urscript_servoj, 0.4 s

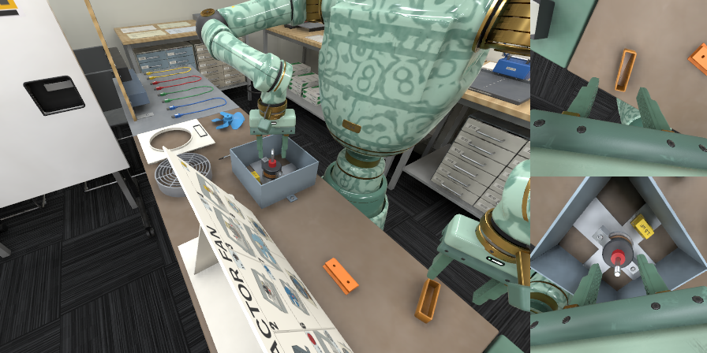R joints 86 31 -98 117 -135 99 9, 381 -96 91, -1 1 -100, 74 -67 -1, 52. L joints 108 71 -123 113 -119 80 29, 407 372 89, 0 0 -100, 16 -99 0, 56. Torso joints 326. Base. Camera 759 293 491, -50 -55 -67, -74 68 -1
servoj([1.4999, 0.5491, -1.7080, 2.0487, -2.3579, 1.7213, 0.1634]) # right
rq_move(135) # right
servoj([1.8809, 1.2357, -2.1503, 1.9730, -2.0741, 1.3896, 0.5090]) # left
rq_move(125) # left
set_torso([0.326])
set_base([0.000, 0.000, 0.0000])

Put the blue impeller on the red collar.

servoj([1.6225, 0.7934, -1.6679, 2.2484, -2.2593, 1.7890, 0.0674]) # right
